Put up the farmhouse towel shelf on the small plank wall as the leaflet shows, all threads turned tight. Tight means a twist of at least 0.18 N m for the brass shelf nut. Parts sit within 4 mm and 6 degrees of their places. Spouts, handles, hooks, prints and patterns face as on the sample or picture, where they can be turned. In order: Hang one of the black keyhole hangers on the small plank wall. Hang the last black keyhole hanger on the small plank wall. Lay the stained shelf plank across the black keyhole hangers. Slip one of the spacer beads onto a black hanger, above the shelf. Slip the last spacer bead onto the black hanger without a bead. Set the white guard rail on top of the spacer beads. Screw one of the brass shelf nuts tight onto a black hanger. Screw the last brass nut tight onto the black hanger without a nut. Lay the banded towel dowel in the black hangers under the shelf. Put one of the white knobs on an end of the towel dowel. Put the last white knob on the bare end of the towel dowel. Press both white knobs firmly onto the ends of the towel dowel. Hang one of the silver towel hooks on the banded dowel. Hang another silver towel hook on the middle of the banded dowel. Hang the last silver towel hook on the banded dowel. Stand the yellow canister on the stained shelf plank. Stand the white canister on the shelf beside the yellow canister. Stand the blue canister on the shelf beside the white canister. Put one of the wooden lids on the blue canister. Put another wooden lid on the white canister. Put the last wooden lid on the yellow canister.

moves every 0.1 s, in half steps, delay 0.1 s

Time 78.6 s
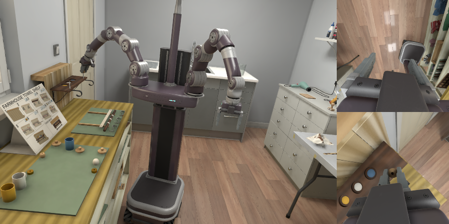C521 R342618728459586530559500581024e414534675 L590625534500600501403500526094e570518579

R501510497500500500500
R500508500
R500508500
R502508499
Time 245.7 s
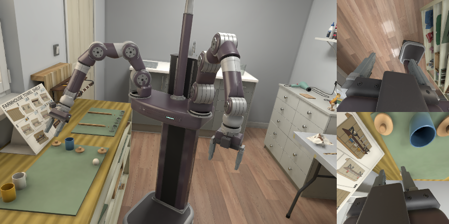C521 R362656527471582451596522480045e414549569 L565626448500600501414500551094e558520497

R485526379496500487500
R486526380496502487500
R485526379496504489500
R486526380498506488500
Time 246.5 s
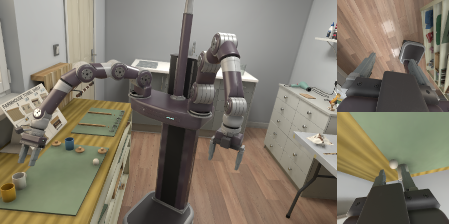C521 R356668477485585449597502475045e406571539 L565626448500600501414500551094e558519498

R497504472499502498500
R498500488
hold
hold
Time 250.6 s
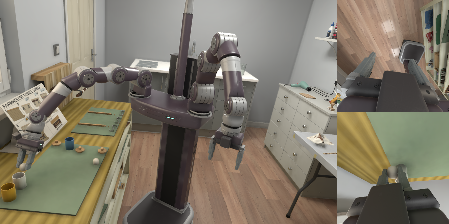C521 R357668474484590459599515494030e408575534 L565626448500600501414500551094e558519498

R513480519537452522500
R509478522537452522500
R511478520529450524500
R513474513515450527500
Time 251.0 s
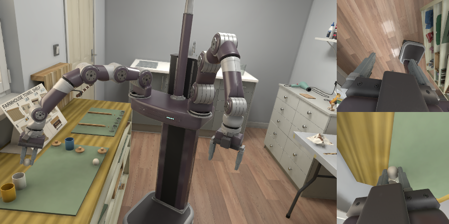C521 R359664478480595477590527534030e412570531 L565626448500600501414500551094e558519498

R515474508504450530500
R515474506499450534500
R513472506497450537500
R511472507497452537500
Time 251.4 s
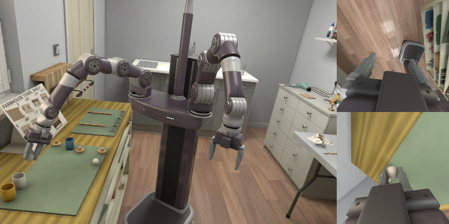C521 R362659480467589469561545565030e415559531 L565626448500600501414500551094e558519498

R511472507499454540500
R511472509502456544500
R511472509504458545500e516486511 Le499498498
R511470507505460547500
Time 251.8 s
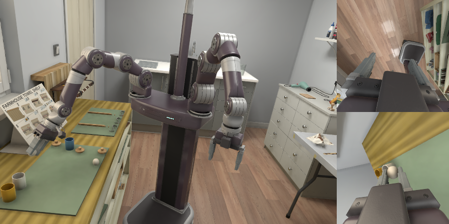C521 R365653481454577455519558579030e418551533 L565626448500600501414500551094e558519498

R511470509506462549500
R510470511510462549500
R514472510514460542500
R520472508517454532500
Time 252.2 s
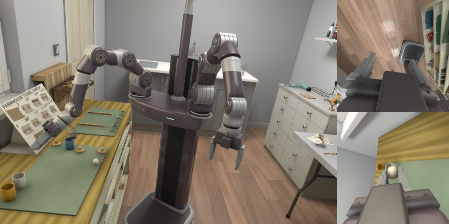C521 R367647483444561444474551582030e421549536 L565626448500600501414500551094e558519497

R524474509519448525500
R525474511520444521500
R523472511520444521500
R523474511516446522500
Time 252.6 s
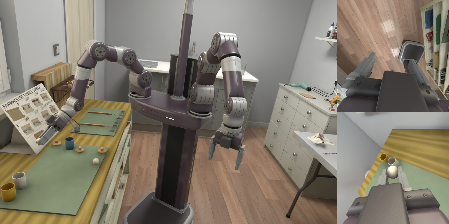C521 R372641485456559433435531569030e420544541 L565626448500600501414500551094e558519497

R525474511513446525500
R525472511509444528500
R525470511506444530500
R523472513504446530500
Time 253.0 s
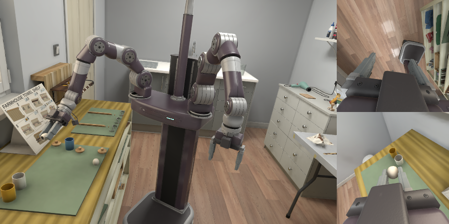C521 R377635487474558423408508538030e418540548 L565626448500600501414500551094e558519497

R523472511500446532500
R523470511496446533500
R523470511492448534500
R523472511489450535500
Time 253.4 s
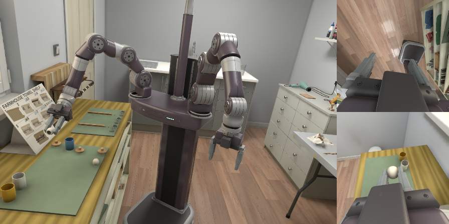C521 R383629489492553416401484499030e416537554 L565626448500600501414500551094e558519497

R523472513487452536500
R523470513483452537500
R523470511481454538500
R523470511479456539500
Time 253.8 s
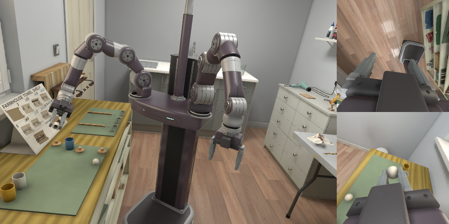C521 R388622492511544411417455468030e413538558 L565626448500600501414500551094e558519497

R523470513475458538500
R523470513472458537500
R523472513470460537500
R523472513468462536500
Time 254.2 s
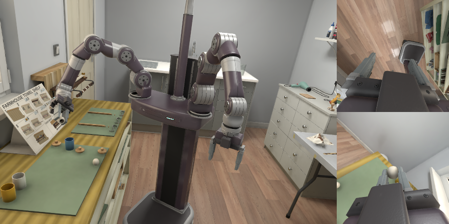C521 R393616494529533410447427457030e411540561 L565626448500600501414500551094e558519497

R521472512467464534500
R518476511470470529500
R516480510476478523500
R511488507484486514500
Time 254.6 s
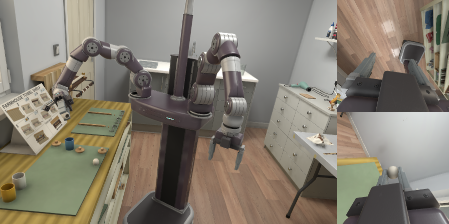C521 R397611497544521413477409466030e409543562 L565626448500600501414500551094e558519497

R506492504490492508500
hold
hold
hold
B497499495
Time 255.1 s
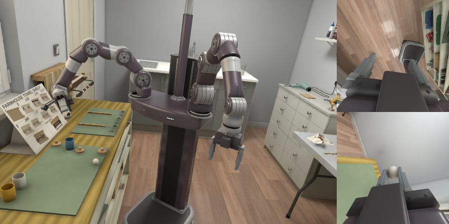C521 R398610497548518414483406471030e408545562 L565626448500600501414500551094e558519497

B489495482
B478490465
B468487450
B462485442
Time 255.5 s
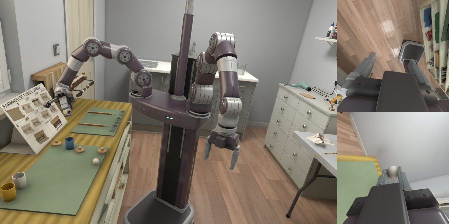C521 R395610507543519412482406471030e408544573 L559627449500600501417499555094e554519501

B462485442
B467487448
B476491462
B487495479
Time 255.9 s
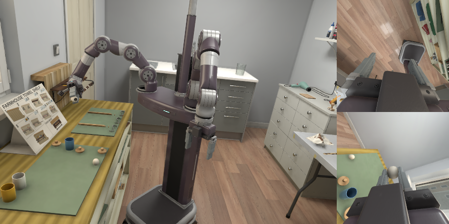C521 R389610549527517405477406476030e413544609 L541625464501600500427500569094e544519512

B495496489
B494490481
B488480464
B482472449
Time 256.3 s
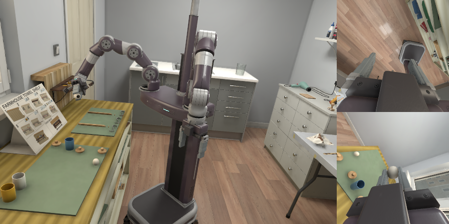C521 R387610560521519404476406476030e415545621 L534626466500600501432499573094e540519516

R501496521498500501500 B478468441
B478469441
B481472448
B486480461
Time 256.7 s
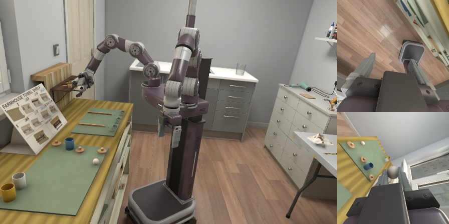C521 R380610602505518402472406482030e418544654 L509625484501600500445500583094e524519531

B493489479
B497494488
B497488481
B494476464
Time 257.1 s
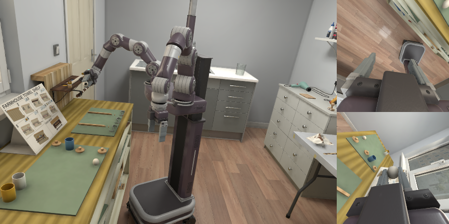C521 R380610620497518402471406483030e421544670 L498626492501600500452500588094e517519538

B491466449
B489461442
B490461443
B491468451
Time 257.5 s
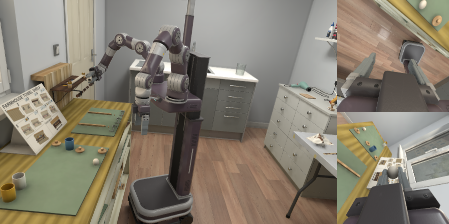C521 R377610654483518403469406488030e426544698 L477626510501600500465500594094e502519553

B494478466
B497490484
B501492488
B505484476
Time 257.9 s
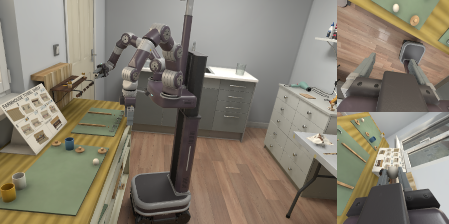C521 R379610680473518405468406491030e432544717 L463625526501600500475500597094e492520565

B508471458
B510461446
B510457441
B509459444
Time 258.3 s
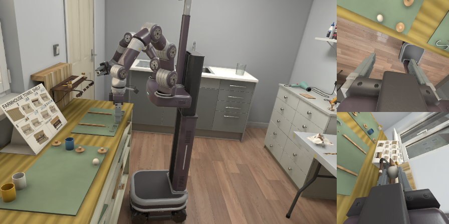C521 R378610704462519409467406494030e435545737 L443626542501600501486499599094e478519580

B508467454
B505479470
B502492487
hold
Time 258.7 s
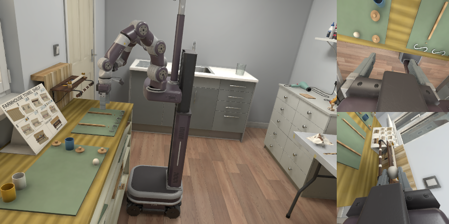C521 R381610738450518415466406500030e442544761 L423625569501600499500501600094e462519599

hold
hold
hold
hold
